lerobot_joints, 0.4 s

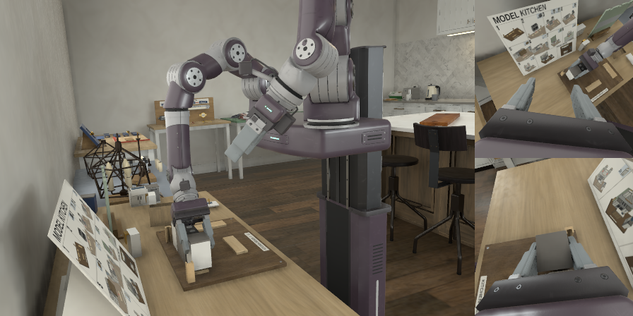R joints -16 55 46 77 104 45 3, 376 62 883, 0 71 -70, 100 0 0, 56. L joints 48 -1 29 131 70 45 30, 330 268 1155, 51 -43 -75, -64 -77 0, 71. Torso joints 859. Base. Camera 601 945 1276, -36 -92 -19, -93 37 -5
{"right_j1.pos": -16.2, "right_j2.pos": 55.1, "right_j3.pos": 45.6, "right_j4.pos": 76.5, "right_j5.pos": 104.0, "right_j6.pos": 44.6, "right_j7.pos": 3.4, "right_grip.pos": 60, "left_j1.pos": 48.2, "left_j2.pos": -0.8, "left_j3.pos": 29.4, "left_j4.pos": 130.7, "left_j5.pos": 69.7, "left_j6.pos": 44.9, "left_j7.pos": 29.8, "left_grip.pos": 76, "t1.pos": 859.3, "forward.pos": 0.0, "left.pos": 0.0, "turn_left.pos": 0.0}

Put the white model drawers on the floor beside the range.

{"right_j1.pos": -15.4, "right_j2.pos": 56.7, "right_j3.pos": 45.2, "right_j4.pos": 75.3, "right_j5.pos": 103.0, "right_j6.pos": 44.5, "right_j7.pos": 3.6, "right_grip.pos": 49, "left_j1.pos": 48.3, "left_j2.pos": -0.8, "left_j3.pos": 29.4, "left_j4.pos": 130.7, "left_j5.pos": 69.7, "left_j6.pos": 44.9, "left_j7.pos": 29.8, "left_grip.pos": 76, "t1.pos": 859.3, "forward.pos": 0.0, "left.pos": -0.1, "turn_left.pos": 0.0}
